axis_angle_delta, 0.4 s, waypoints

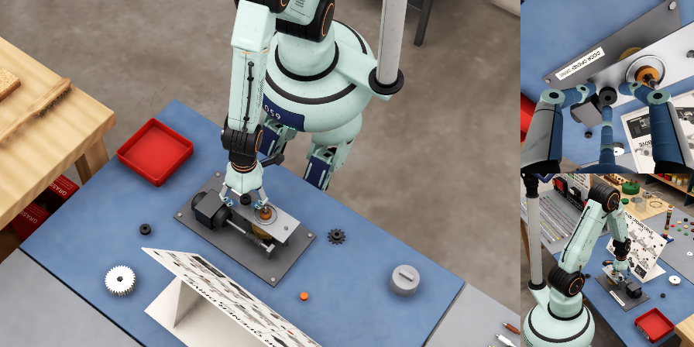R 345 98 107, 1 0 -100, 86 52 1, 39, tips 0 -27 146, 24 14 146, -24 13 147. Base. Camera 1095 720 1711, -43 -33 -84, -60 80 0

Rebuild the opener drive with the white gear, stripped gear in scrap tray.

position: 0.0 0.0 0.0; rotation: 0.01 0.01 -1.00 54.6; gripper: 3.9; thumb: 0.0 0.0 0.0; index: 0.0 0.0 0.0; middle: 0.0 0.0 0.0
base: 0.0 0.0 0.0
